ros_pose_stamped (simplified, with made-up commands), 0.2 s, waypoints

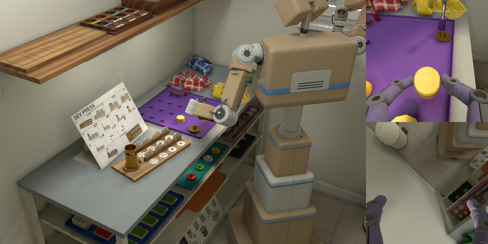R 361 -389 327, 0 0 -100, 0 100 0, 126, tips 0 -74 146, 0 74 147. L 258 397 64, 68 -36 -64, -47 -88 0, 39, tips 0 28 146, 0 -27 146. Base. Camera -1690 902 1285, 83 -16 -53, -19 -98 0
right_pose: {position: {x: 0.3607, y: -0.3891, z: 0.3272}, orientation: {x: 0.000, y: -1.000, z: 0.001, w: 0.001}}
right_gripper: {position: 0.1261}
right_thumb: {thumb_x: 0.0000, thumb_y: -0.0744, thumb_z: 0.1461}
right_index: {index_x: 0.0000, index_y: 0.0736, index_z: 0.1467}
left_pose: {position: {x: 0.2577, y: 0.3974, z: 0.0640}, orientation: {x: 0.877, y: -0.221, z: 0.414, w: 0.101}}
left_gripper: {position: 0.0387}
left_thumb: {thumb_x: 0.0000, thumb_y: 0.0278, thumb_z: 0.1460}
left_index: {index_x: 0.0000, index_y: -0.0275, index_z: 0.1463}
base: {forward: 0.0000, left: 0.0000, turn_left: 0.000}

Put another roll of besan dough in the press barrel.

right_pose: {position: {x: 0.3600, y: -0.3899, z: 0.3272}, orientation: {x: 0.000, y: -1.000, z: 0.000, w: 0.001}}
left_pose: {position: {x: 0.2331, y: 0.4339, z: 0.0845}, orientation: {x: 0.905, y: -0.129, z: 0.402, w: 0.045}}
left_gripper: {position: 0.0240}
left_thumb: {thumb_x: 0.0000, thumb_y: 0.0239, thumb_z: 0.1450}
left_index: {index_x: 0.0000, index_y: -0.0217, index_z: 0.1453}
